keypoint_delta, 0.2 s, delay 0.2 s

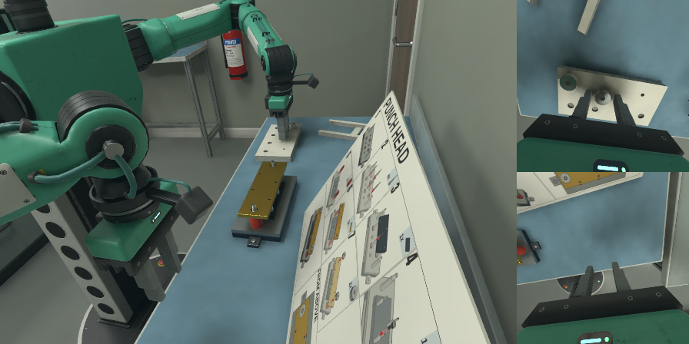R -165 321 273, -1 100 -1, -27 -1 -96, 35. L 23 419 863, -1 100 1, -26 0 -96, 42. Base. Camera 454, -7 54 84, 99 13 0

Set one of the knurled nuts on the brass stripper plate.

R500500500 L500503500500500500500499500 B500500500
